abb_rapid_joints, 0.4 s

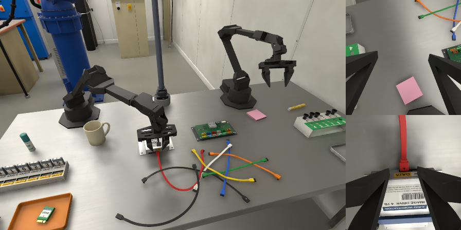R joints 45 48 45 3 91 -138, 434 -74 60, -11 -2 -99, 6 -100 2, 36. L joints -20 -44 132 20 60 139, 309 494 234, 60 -10 -79, -26 -96 -7, 66. Camera 998 -104 646, -79 13 -60, 17 99 -1
T_ROB_R: MoveAbsJ [45.3,48.5,45.4,3.5,91.5,-138.4], vmax, fine, tool0;
T_ROB_R: g_MoveTo 35.9;
T_ROB_L: MoveAbsJ [-19.5,-44.0,131.9,20.1,59.8,138.9], vmax, fine, tool0;
T_ROB_L: g_MoveTo 66.0;

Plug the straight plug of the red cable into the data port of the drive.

T_ROB_R: MoveAbsJ [45.1,48.3,35.7,3.2,99.9,-137.7], vmax, fine, tool0;
T_ROB_R: g_MoveTo 35.4;
